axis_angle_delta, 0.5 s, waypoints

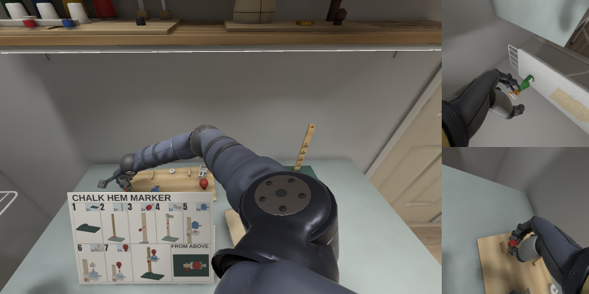R 687 -355 808, 0 0 -100, 99 -16 0, 9, tips 15 34 124, 24 59 125, 6 56 125, -10 40 63, -21 39 57. L 640 110 1128, 58 73 -37, -58 69 43, 38, tips 15 -20 125, 24 -73 125, 6 -73 125, -10 -40 66, -22 -39 59. Base. Head -63 39. Camera 89 -77 1456, 35 -69 -63, -89 -46 0

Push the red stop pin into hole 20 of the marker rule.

right position: 0.0 0.0 0.9; gripper: 0.0; thumb: 0.2 1.8 -0.6; index: -0.2 -0.8 -0.3; middle: 0.0 -0.9 -0.4; ring: 0.0 0.0 -0.5; little: 0.0 0.1 -0.4
left position: 0.0 0.0 0.0; gripper: 3.9; thumb: 0.0 0.0 0.0; index: 0.0 0.0 0.0; middle: 0.0 0.0 0.0; ring: 0.0 -0.1 -0.1; little: 0.0 0.0 0.0
base: 0.0 0.0 0.0
head: 0.1 0.0
